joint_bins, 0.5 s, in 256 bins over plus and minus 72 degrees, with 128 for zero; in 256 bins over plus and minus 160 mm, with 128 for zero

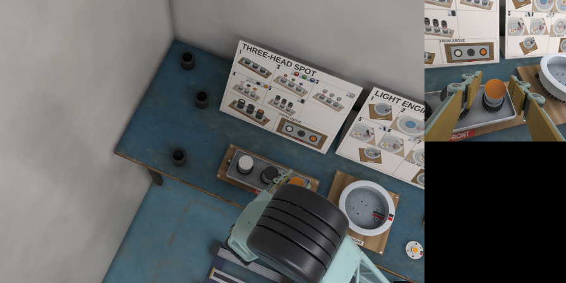R joints 9 40 140 -81 55 0, 435 -345 122, -26 -78 -57, -95 31 0, 61. Torso joints 89. Base. Camera 571 40 1412, 12 -30 -95, -92 -40 1

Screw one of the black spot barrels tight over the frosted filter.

130 123 101 165 125 87 119 128 128 128 128
